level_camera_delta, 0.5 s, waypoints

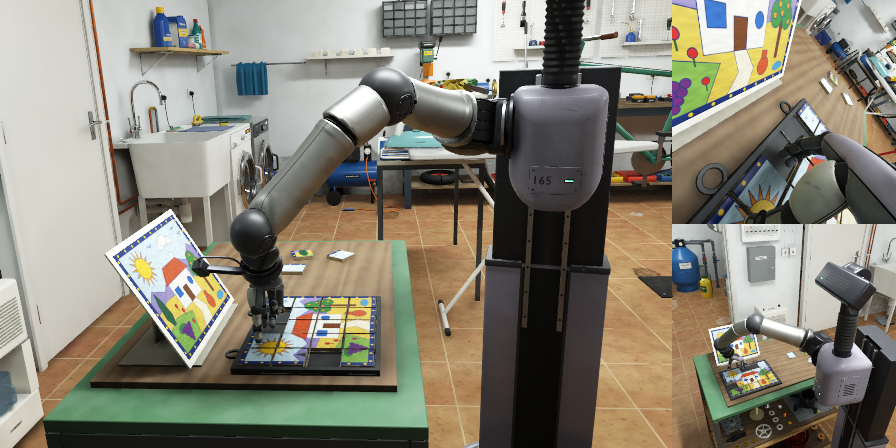R -136 420 865, -2 99 -14, 9 14 99, 63, tips 13 1 105, 20 77 106, 6 77 105, -8 34 55. Base. Camera 1266, -1 27 96, 100 4 0

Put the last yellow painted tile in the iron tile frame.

R516479684506559498501t500500500i500500500m500500500r500500500 B500500500
